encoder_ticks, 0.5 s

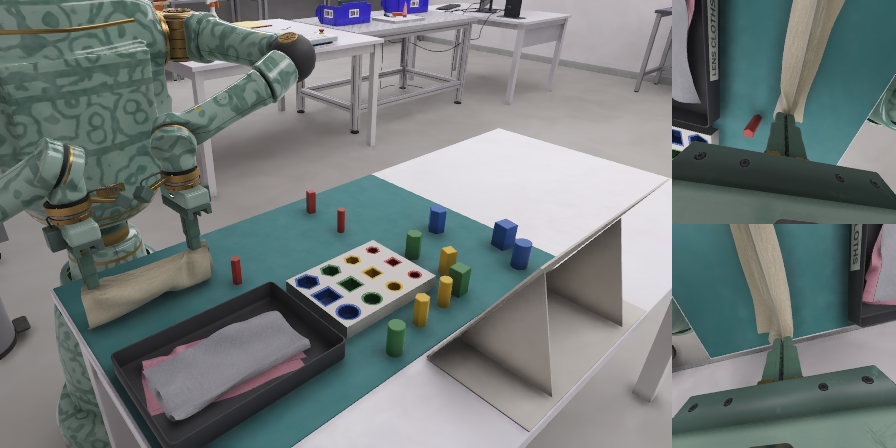R joints 41 27 -49 122 157 154 88, 392 -132 848, 8 0 -100, 100 0 8, 2. L joints 98 22 -113 116 98 -83 32, 393 63 848, 8 0 -100, -100 0 -8, 2. Torso joints 297. Base. Camera 1206 -291 1367, -65 58 -49, 66 75 1
2515,2354,1494,3438,3834,3806,3044,2,3168,2294,763,3363,3164,1101,2410,2,297,0,0,2048

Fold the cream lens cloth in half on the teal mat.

2514,2306,1535,3298,3865,3758,2986,0,3121,2279,780,3222,3224,1118,2265,4,297,0,0,2048
